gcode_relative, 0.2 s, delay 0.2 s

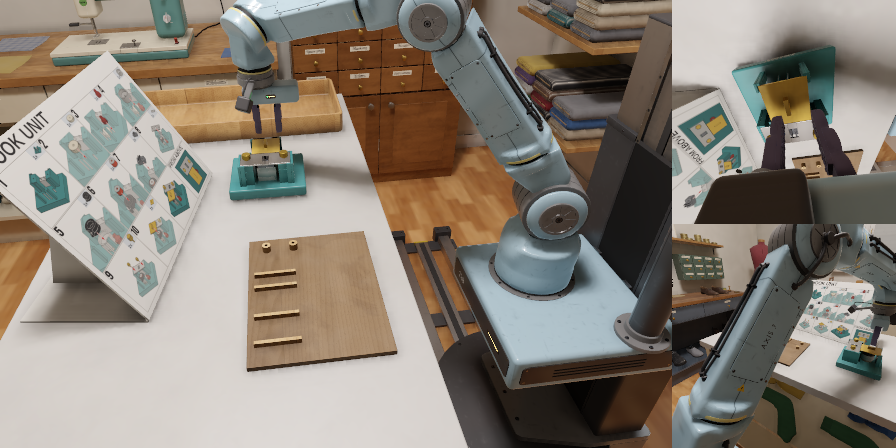R 576 -213 112, 0 -1 -100, -100 2 0, 28. Camera 533 727 542, -8 -81 -59, -99 12 -3

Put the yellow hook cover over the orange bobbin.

G91 G1 X-0.4 Y0.2 Z29.0 A0.0 B0.0 C0.0 S72.0
